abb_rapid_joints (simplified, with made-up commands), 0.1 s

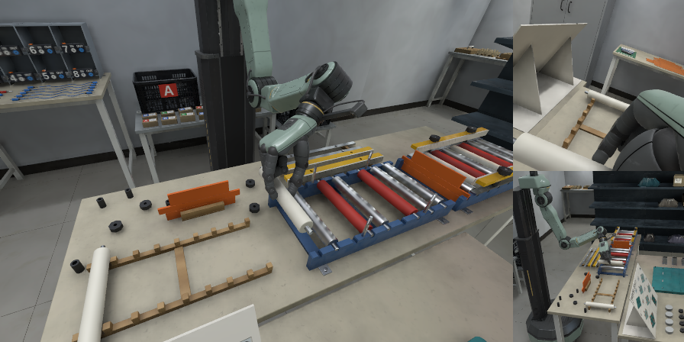R joints 1 15 101 -46 -95 86, 628 -171 157, 33 -17 -93, -9 -99 15, 12, tips 19 35 148, 20 79 150, 8 54 76, -13 52 67. Torso joints 720. Base. Camera 937 -402 487, -71 38 -59, 46 89 2
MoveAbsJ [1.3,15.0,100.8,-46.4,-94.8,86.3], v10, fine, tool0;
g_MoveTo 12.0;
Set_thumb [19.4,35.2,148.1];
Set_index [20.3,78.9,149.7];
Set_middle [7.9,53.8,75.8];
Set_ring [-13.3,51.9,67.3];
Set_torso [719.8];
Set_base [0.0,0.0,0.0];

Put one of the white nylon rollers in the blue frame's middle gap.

MoveAbsJ [-5.6,16.2,100.6,-46.7,-100.3,90.7], v400, fine, tool0;
g_MoveTo 0.0;
Set_thumb [21.8,63.3,138.7];
Set_index [25.2,50.3,139.2];
Set_middle [7.8,53.8,75.7];
Set_ring [-13.3,52.0,67.4];
